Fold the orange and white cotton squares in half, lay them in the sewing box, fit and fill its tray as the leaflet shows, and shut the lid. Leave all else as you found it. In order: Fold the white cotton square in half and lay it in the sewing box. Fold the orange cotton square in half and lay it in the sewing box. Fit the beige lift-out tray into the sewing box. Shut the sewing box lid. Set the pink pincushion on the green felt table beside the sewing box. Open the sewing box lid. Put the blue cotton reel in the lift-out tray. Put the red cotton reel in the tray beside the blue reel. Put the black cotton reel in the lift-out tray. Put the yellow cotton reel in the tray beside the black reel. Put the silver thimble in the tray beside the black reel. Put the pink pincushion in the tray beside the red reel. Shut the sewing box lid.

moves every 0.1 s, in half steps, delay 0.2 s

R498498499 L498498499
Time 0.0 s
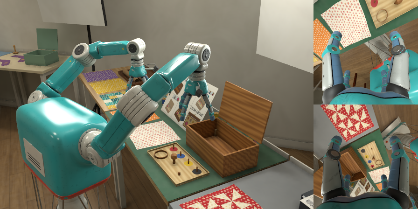C523 R531613493499600500431499573126t500427623i572500623m500572623r428500623e482584445 L473627588499600500569501427126t500573623i573500623m500427623r427500623e406586612

hold
R499498497
R500498493
R500498488503502499500
R501498484504504500500
R501498479504504500500e495506485
R504500476504504500500e494506484
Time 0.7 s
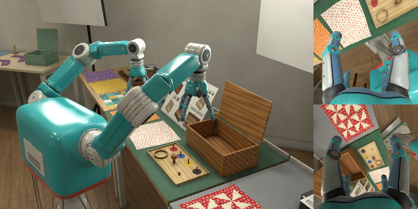C523 R531613492500600501432499573126t500427623i572500623m500572623r428500623e482585443 L473627588499600500569501428126t500573623i573500623m500427623r427500623e406586612

R503502473504506500500e496510481
R502506471504506500500e498516477
R503508469506504502500e499518476
R504508472508504503500
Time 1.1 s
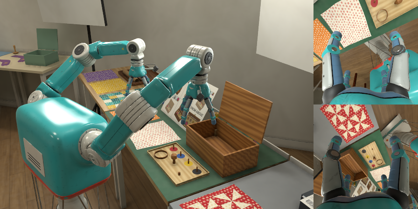C523 R532614487499600505435496575126t500427623i572500623m500572623r428500623e481587440 L473627588499600500569501428126t500573623i573500623m500427623r427500623e406586612

R504512472507506504500
R505516470507504504500
R504520472508502505500e506530473
R504522476508502505500e510534473
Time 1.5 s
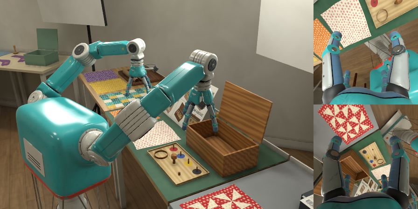C523 R533616481497599510438490578126t500427623i572500623m500572623r428500623e481591434 L473627588499600500569501428126t500573623i573500623m500427623r427500623e406586612

R506524480508502505500e512534477
R506526487507500507500e513534480
R505530492507498507500e517534485
R505532496506496509500e518534488
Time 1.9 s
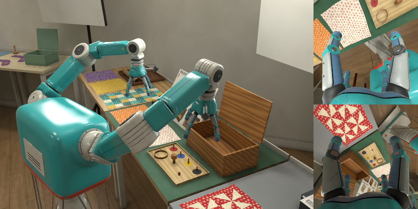C523 R534621476494599516439484578126t500427623i572500623m500572623r428500623e483598429 L473627588499600500569501428126t500573623i573500623m500427623r427500623e406586612

R503532502506494509500e520534491
R503530509505494508500e522530495
R504528517503492507500e526530500
R503526521503490507500e528528504
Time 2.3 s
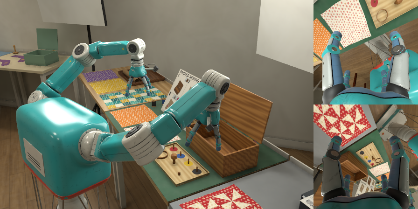C523 R535629475487597522439475575126t500427623i572500623m500572623r428500623e487605426 L473627588499600500569501428126t500573623i573500623m500427623r427500623e406586612

R500526526503488507500e529526507
R499522531501488506500e528520511
R500516533500488504500e528514516
R503514535499490502500e527510520
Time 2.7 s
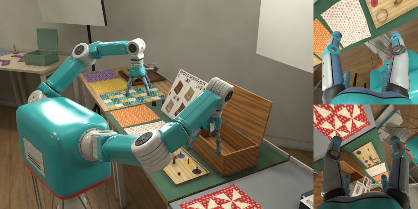C523 R536635480480595523435470570126t500427623i572500623m500572623r428500623e493611427 L473627588499600500569501427126t500573623i573500623m500427623r427500623e406586612

R507510538497494501500
R508506536496496500500
R508502536
R508498536497498498500e519492526
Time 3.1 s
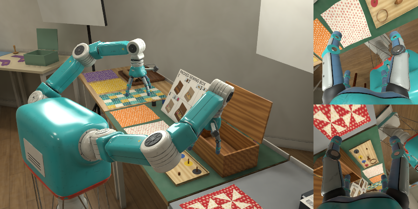C523 R536639488477595520431469565126t500427623i572500623m500572623r428500623e499614431 L473627588499600500569501428126t500573623i573500623m500427623r427500623e406587612

R507494533493498496500e516484527
R505490532493500493500e513480525
R505488529491502492500e510478525
R504486524493500493500e506476523
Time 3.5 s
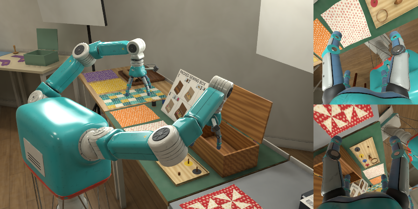C523 R538639495478596516429473565126t500427623i572500623m500572623r428500623e504612436 L473627588499600500569501427126t500573623i573500623m500427623r427500623e406586612

R502484518494500491500e502478518
R504482517492502490500e501476517
R503482514492504490500e499476516
R503480509494504491500e496474514
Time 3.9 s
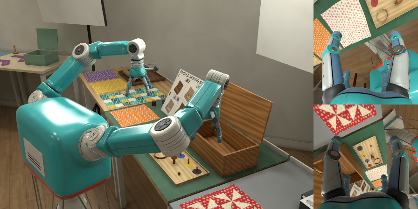C523 R540637501484598510428481566126t500427623i572500623m500572623r428500623e505607441 L473627588499600500569501428126t500573623i573500623m500427623r427500623e406586612

R501480506494504491500e493478510
R502480504494504491500e495480508
R502482501495504492500e494482506
R503482499495504492500e492484505
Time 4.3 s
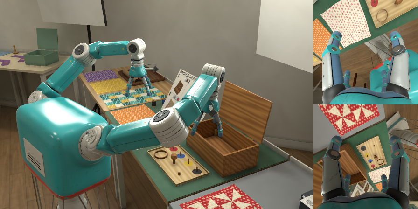C523 R541633503491599505429490569126t500427623i572500623m500572623r428500623e504602445 L473627588499600500569501428126t500573623i573500623m500427623r427500623e406586612

R501484498497502493500e492486505
R500486500497502493500e493488503
R500488500e496490502
R499490497498502496500e496492502
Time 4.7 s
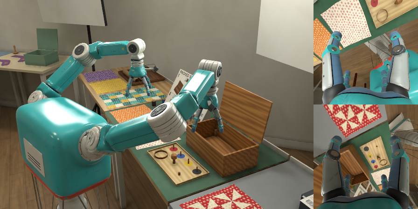C523 R542630503496600502430496571126t500427623i572500623m500572623r428500623e503598446 L473627588499600500569501428126t500573623i573500623m500427623r427500623e406587612

R499492497
hold
hold
hold
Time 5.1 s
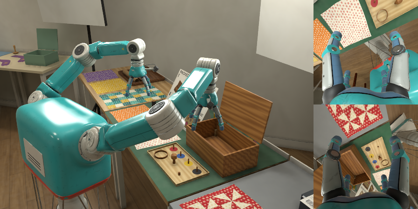C523 R542628503499600500431499573126t500427623i572500623m500572623r428500623e502596446 L473627588499600500569501428126t500573623i573500623m500427623r427500623e406587612

hold
hold
R498496499
hold
R497496498
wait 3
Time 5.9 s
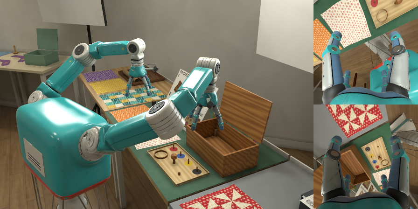C523 R542628503499600500431499572126t500427623i572500623m500572623r428500623e502596446 L473627588499600500569501428126t500573623i573500623m500427623r427500623e406586612

Li503500499r497500499
Li511500495r489500495
Li515500492r485500492
Li518500488r482500488
Li514500490r486500490
hold
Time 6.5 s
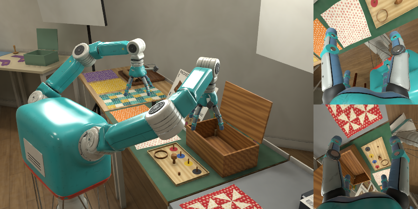C523 R542628503499600500431499572126t500427623i572500623m500572623r428500623e502596446 L473627588499600500569501428126t500573623i584500618m500427623r416500618e406586612

Li505500495r495500495
Li502500498r498500498
hold
Ri504500498r496500498
